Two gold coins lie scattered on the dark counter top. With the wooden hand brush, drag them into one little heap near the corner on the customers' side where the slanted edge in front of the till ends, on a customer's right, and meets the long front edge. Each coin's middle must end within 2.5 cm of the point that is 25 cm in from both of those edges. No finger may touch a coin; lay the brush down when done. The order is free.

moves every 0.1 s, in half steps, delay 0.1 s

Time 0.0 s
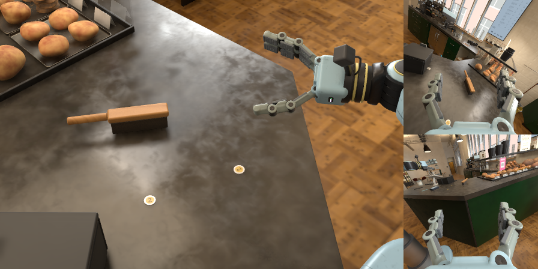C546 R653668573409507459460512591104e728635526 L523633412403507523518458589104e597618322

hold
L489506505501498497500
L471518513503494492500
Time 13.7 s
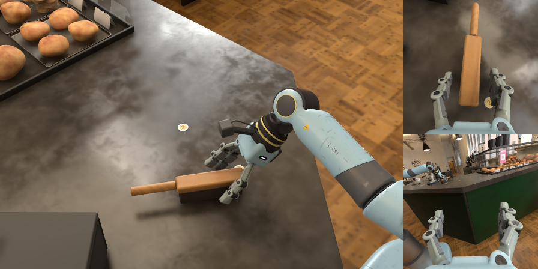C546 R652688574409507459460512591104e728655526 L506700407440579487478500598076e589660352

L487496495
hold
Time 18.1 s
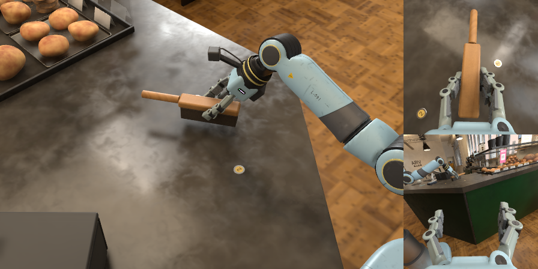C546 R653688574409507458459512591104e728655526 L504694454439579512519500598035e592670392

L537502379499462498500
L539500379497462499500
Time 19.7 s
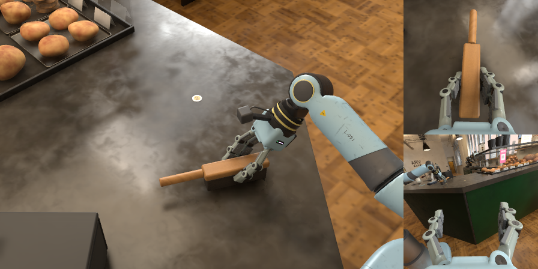C546 R653688573409507459460512591104e728655526 L515700418441579482471500596035e598669365

L476502586502490499500
L474502585502490499500
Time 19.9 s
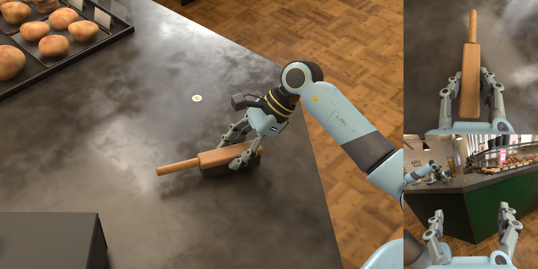C546 R653688574409507459460512591104e728655526 L513700427442579480467500594035e598672378

L472502586500490500500
L468502588502492499500
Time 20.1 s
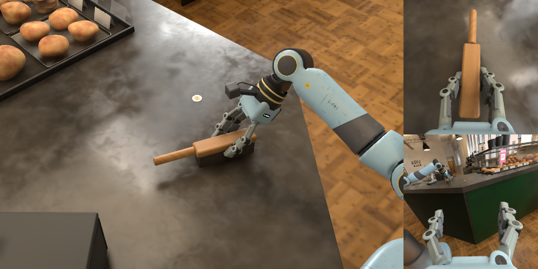C546 R653688573409507459460512591104e728655526 L510700435443579477463500593035e597672390

L468502588502492499500
L467502584502490499500
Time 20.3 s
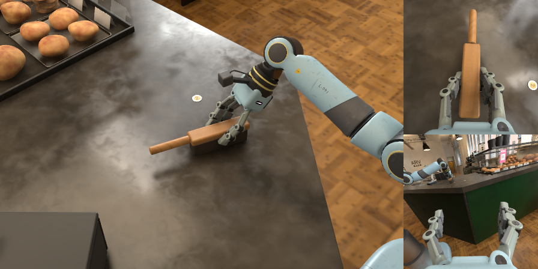C546 R653688574409507459460512591104e728655526 L507700444443579475461500592035e595670401

L466502582502490499500
L467502580502492499500
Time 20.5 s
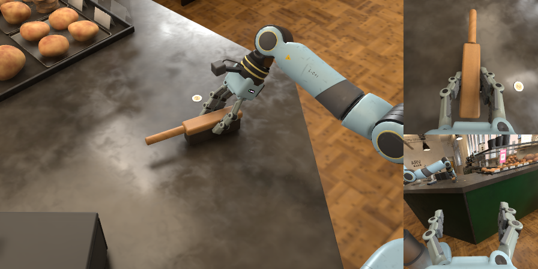C546 R653688573409507459460512591104e728655526 L504700453445579473457501590035e592667411

L468502573502494499500
L475502554503496501500
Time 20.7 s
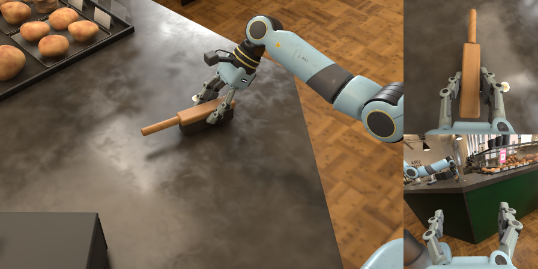C546 R653688574409507459460512591104e728655526 L500700461446579471454501589035e589662420

L482498534503498501500
L481480506500504500500
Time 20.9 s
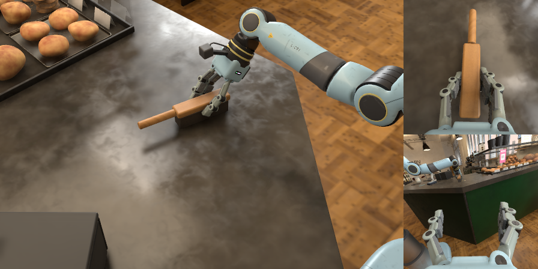C546 R653688574409507459460512591104e728655526 L498700466446579470452500588035e586657426

L468464486500510500500
L433466470500522500500
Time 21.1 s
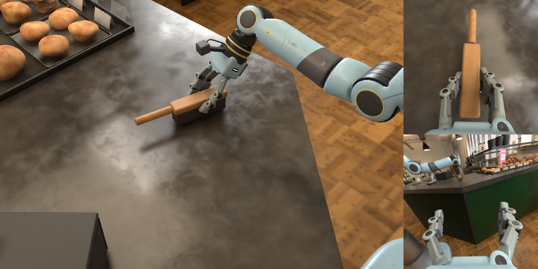C546 R653688574409507459460512591104e728655526 L496698466445579471454501589035e584655427

L398482466500532500500
L386502462501536502500
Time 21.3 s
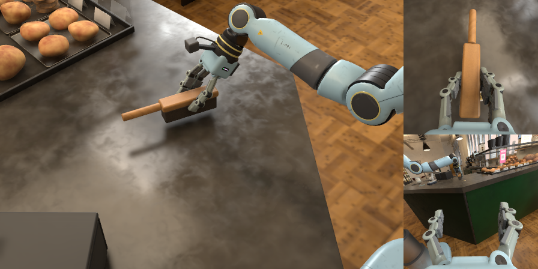C546 R653688574409507459459512591104e728655526 L488695463443579476462501593035e581655424

L397514464503534501500
L434524474501524502500
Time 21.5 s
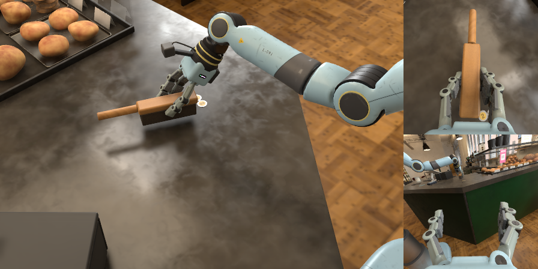C546 R652688574409507459460512591104e728655526 L476696459441579483474501596035e573651420

L470522487501512502500
L494516496
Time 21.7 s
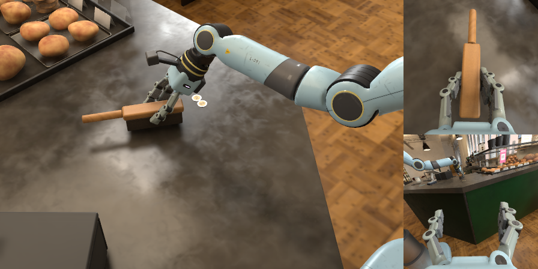C546 R652688573409507459460512591104e728655526 L470699457440579488481501598035e569649417

hold
L500500500
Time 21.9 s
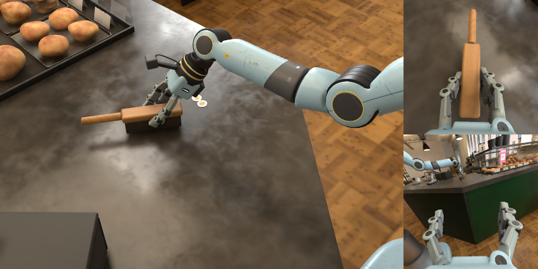C546 R653688574409507459460512591104e728655526 L470700457439579489482500598035e569649417

hold
L500500500500500500540
L500500500500500500540
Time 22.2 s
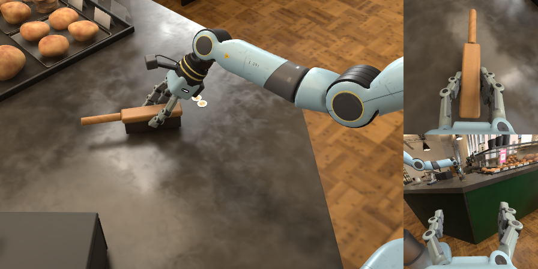C546 R653688573409507459459512591104e728655526 L470700457439579489482500598035e569649417

L500498500500500500540
L502498499500500500534
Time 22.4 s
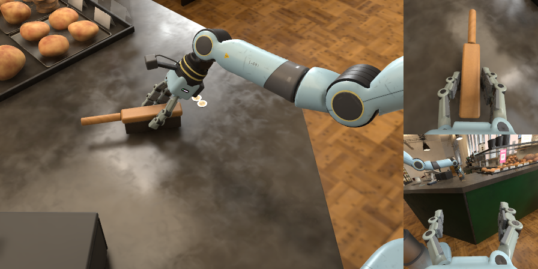C546 R653688574409507459459512591104e728655526 L470700457439579489482500598052e569648417

hold
hold
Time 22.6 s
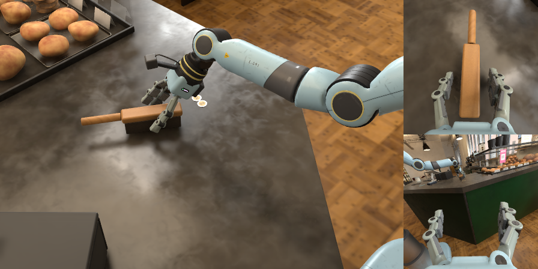C546 R653688574409507459460512591104e728655526 L470700457439579489482500598079e569648417

L500496500
L504482500
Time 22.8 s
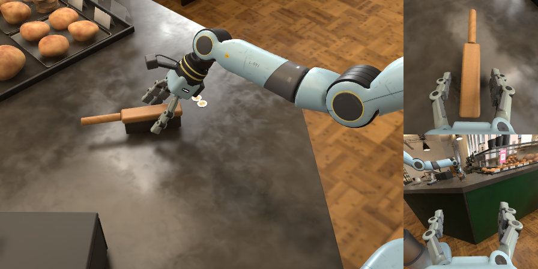C546 R653688574409507459460512591104e728655526 L470700457440579489482500598080e569649417

L509460500
L522434501
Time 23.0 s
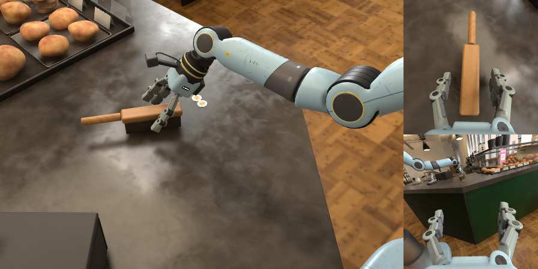C546 R652688574409507459459512591104e728655526 L470698457439579489482500598080e569649417

L535416505
L544412507
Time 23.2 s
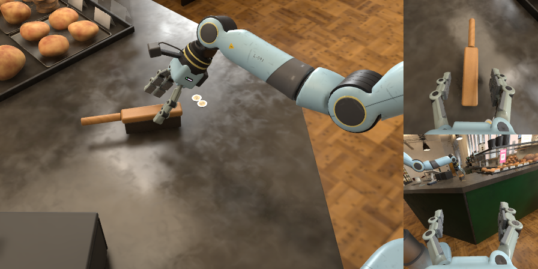C546 R653688574409507459459512591104e728655526 L473690457439579489482500598080e570650415

L545418509
L537440506
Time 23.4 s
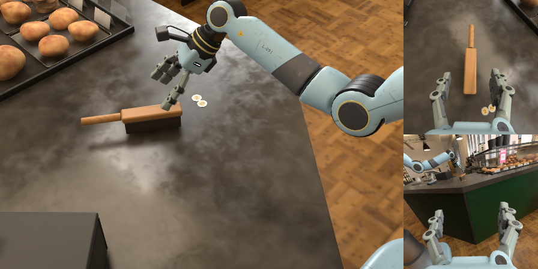C546 R653688573409507459459512591104e728655526 L478681458439579489482500598080e571652414

L526460504
L513482501
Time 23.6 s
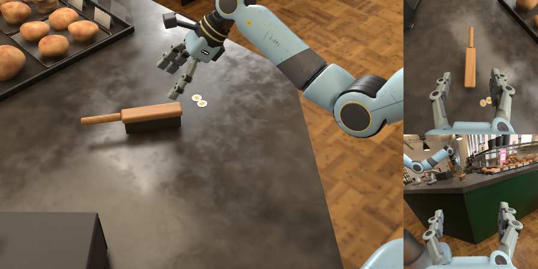C546 R653688574409507459459512591104e728655526 L481675459439579489482500598080e573653415

L504494500
hold
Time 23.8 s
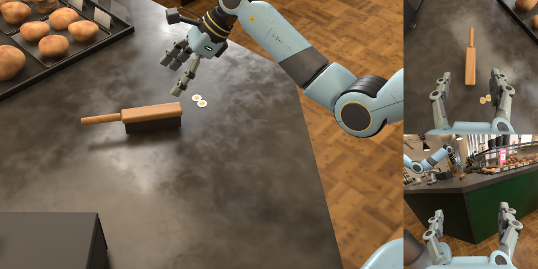C546 R653688574409507459459512591104e728655526 L482674459439579489482500598080e573653415

hold
hold
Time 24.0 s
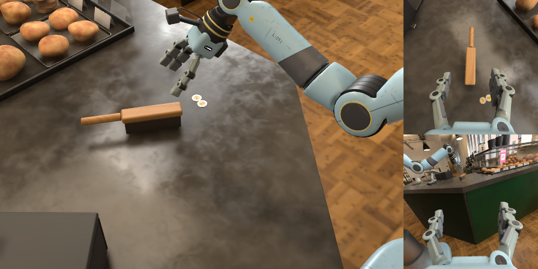C546 R653688574409507459459512591104e728655526 L482674459439579489482500598080e573653415

hold
hold
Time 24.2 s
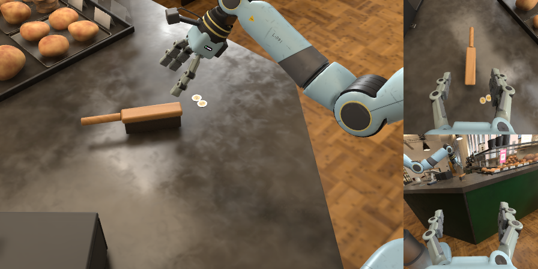C546 R653688574409507459459512591104e728655526 L482674459439579489482500598080e573653415

hold
hold
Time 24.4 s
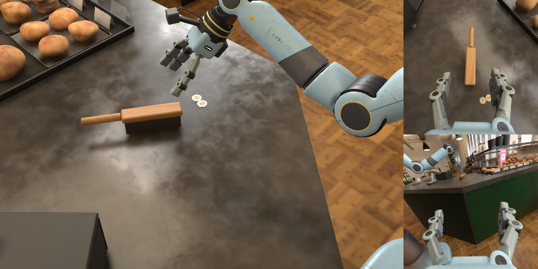C546 R653688574409507459460512591104e728655526 L482674459439579489482500598080e573653415

hold
hold
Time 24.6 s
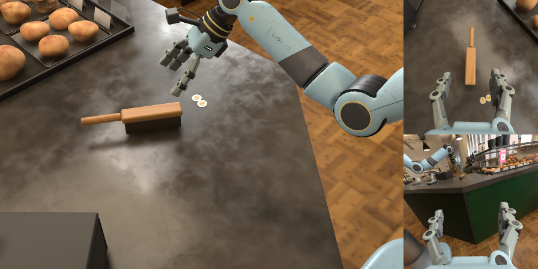C546 R653688574409507459460512591104e728655526 L482674459439579489482500598080e573653415

done
